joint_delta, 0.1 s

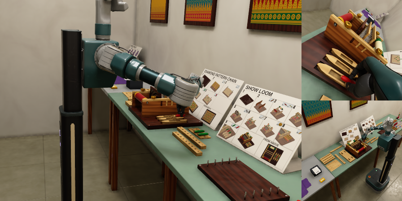R joints 67 46 -79 104 95 -58 -38, 472 -34 872, 0 -1 -100, 2 100 -1, 1, tips 15 36 124, 16 59 125, 7 44 66, -10 41 59, -21 40 53. Torso joints 678. Base. Camera -245 -1470 1348, 34 91 -25, 94 -34 5

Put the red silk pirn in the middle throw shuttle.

R513468470538453526585499t500507498i501494498m500500498r499501499l500500499 B500500500
